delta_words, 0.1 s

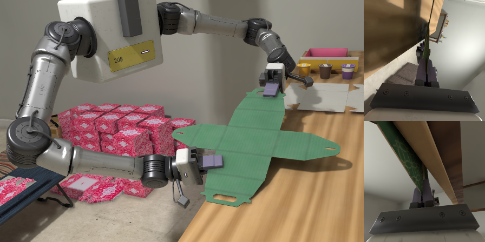R 48 475 856, 99 -11 -12, 14 94 30, 1. L 232 381 1081, -40 35 -84, -15 -94 -32, 1. Base. Camera 1282, -4 38 93, 99 10 0

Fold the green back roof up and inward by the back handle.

R up 5 near 2 tipnear 8 tipleft 4 close 1 L down 3 near 1 tipaway 8 tipright 4 close 1 B500500500
